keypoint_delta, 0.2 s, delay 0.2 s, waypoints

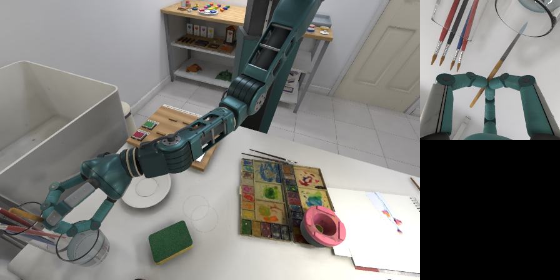R -250 343 113, -59 14 -80, 80 0 -59, 2, tips 0 -15 136, 6 4 136, -6 3 137. Base. Camera 539, 4 72 69, 100 -5 0

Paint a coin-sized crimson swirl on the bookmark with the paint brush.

R501484539490510513481510516t500513491i484491485m515491485 B500500500
